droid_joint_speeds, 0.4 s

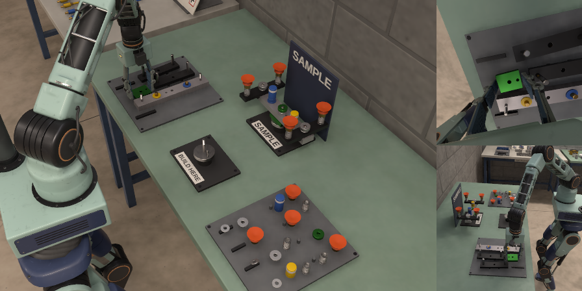R joints -40 51 21 89 -24 44 -27, 352 447 880, 0 -1 -100, 99 15 0, 64. Torso joints 416. Base. Camera 32 -833 1935, 30 63 -72, 90 -43 0

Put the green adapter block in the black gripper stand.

[0.00, 0.00, 0.00, 0.00, 0.00, 0.01, 0.00, 0.76, 0.000, 0.000, 0.000, 0.000]
